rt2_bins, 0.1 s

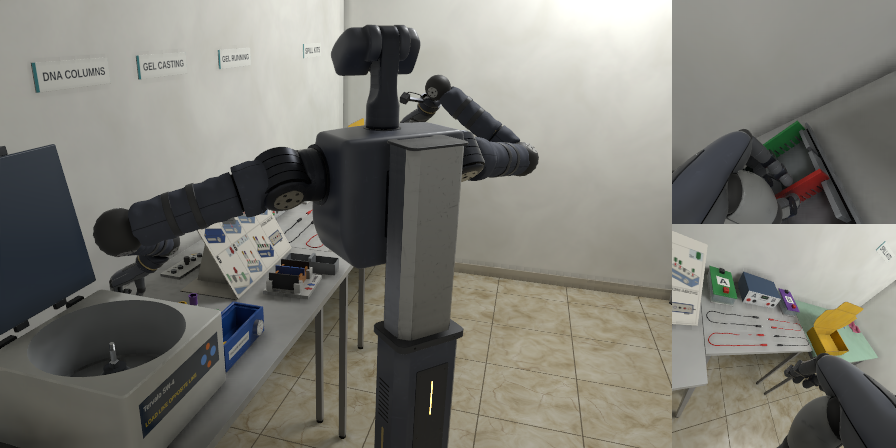R 480 -376 392, 0 0 -100, 100 0 0, 96, tips 15 -12 123, 21 106 124, 4 106 125, -13 107 122, -28 104 102. L 478 502 57, 4 7 -100, -49 -87 -8, 3, tips 15 -33 124, 16 -58 126, 6 -44 74, -10 -40 66, -21 -39 60. Base. Camera -952 635 750, 84 -44 -33, -46 -89 0

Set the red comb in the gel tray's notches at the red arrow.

0 128 128 128 128 128 128 0 128 128 128 128 128 128 128 128 128 128 128 128 128 128 128 128 128 127 128 128 128 255 128 126 128 128 129 128 128 128 128 128 128 128 128 128 128 128 128 128
